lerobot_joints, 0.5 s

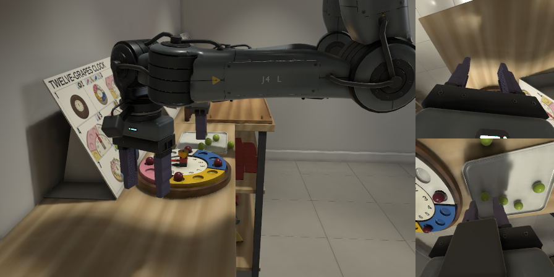R joints -10 1 -3 98 -5 -88 -8, 372 -223 59, 0 0 -100, 26 -96 0, 35. L joints -20 -10 15 117 -39 -97 -78, 300 250 122, 0 0 -100, 99 -16 0, 59. Torso joints 669. Base. Camera 14 746 403, 31 -89 -33, -94 -33 0
{"right_j1.pos": -9.8, "right_j2.pos": 0.5, "right_j3.pos": -2.7, "right_j4.pos": 97.6, "right_j5.pos": -4.9, "right_j6.pos": -87.8, "right_j7.pos": -7.6, "right_grip.pos": 37, "left_j1.pos": -19.7, "left_j2.pos": -10.1, "left_j3.pos": 14.7, "left_j4.pos": 117.0, "left_j5.pos": -38.9, "left_j6.pos": -96.9, "left_j7.pos": -77.7, "left_grip.pos": 63, "t1.pos": 669.4, "forward.pos": 0.0, "left.pos": 0.0, "turn_left.pos": 0.0}

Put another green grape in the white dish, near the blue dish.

{"right_j1.pos": -9.3, "right_j2.pos": 0.9, "right_j3.pos": -3.3, "right_j4.pos": 94.5, "right_j5.pos": -4.6, "right_j6.pos": -85.2, "right_j7.pos": -7.2, "right_grip.pos": 37, "left_j1.pos": -19.7, "left_j2.pos": -10.1, "left_j3.pos": 14.7, "left_j4.pos": 117.0, "left_j5.pos": -38.9, "left_j6.pos": -96.9, "left_j7.pos": -77.7, "left_grip.pos": 63, "t1.pos": 669.4, "forward.pos": 0.0, "left.pos": 0.0, "turn_left.pos": 0.0}
